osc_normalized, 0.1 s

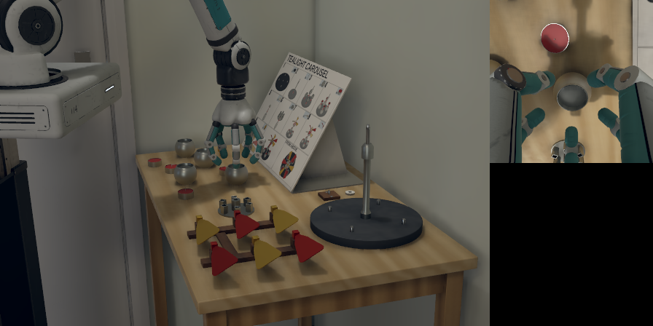R 367 416 848, 0 0 -100, 74 -67 0, 72, tips 0 -44 146, 41 -14 146, 26 35 146, -26 36 146, -41 -14 147. Base. Camera 655 -1158 1357, -16 94 -31, 99 16 -3

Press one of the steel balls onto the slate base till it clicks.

[0.000, 0.001, -0.058, 0.000, 0.000, 0.000, 0.09, 0.000, 0.000, 0.000, 0.000, 0.000, 0.000, 0.000, 0.000, 0.000, 0.000, 0.000, 0.000, 0.000, 0.000, 0.000, 0.000, 0.000, 0.000]
